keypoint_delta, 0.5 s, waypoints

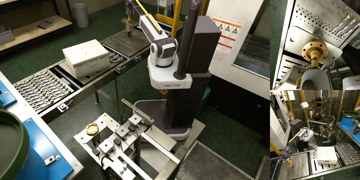R -60 731 1711, 0 100 0, 100 0 -2, 0. Camera 928, 0 71 71, 100 0 0

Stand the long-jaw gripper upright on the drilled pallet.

R500510500
